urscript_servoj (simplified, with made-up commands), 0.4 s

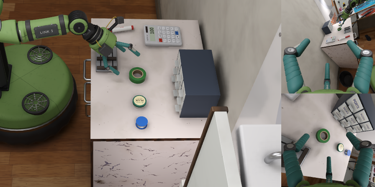R joints -19 63 18 109 48 -50 122, 500 -493 87, 73 -11 -67, 63 -25 73, 102. L joints 18 30 5 130 -87 74 -27, 429 93 289, 34 -92 -18, -94 -34 -4, 102. Torso joints 777. Camera 382 -1560 1326, 10 59 -80, 99 -6 8
right: servoj([-0.3292, 1.0972, 0.3176, 1.9027, 0.8394, -0.8808, 2.1218])
right: rq_move(0)
left: servoj([0.3223, 0.5177, 0.0873, 2.2761, -1.5267, 1.2911, -0.4734])
left: rq_move(0)
set_torso([0.777])

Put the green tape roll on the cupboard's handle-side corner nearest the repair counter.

right: servoj([-0.1886, 1.0933, 0.1429, 1.8778, 0.6574, -0.9043, 2.1799])
left: servoj([0.3219, 0.5176, 0.0877, 2.2762, -1.5255, 1.2912, -0.4744])
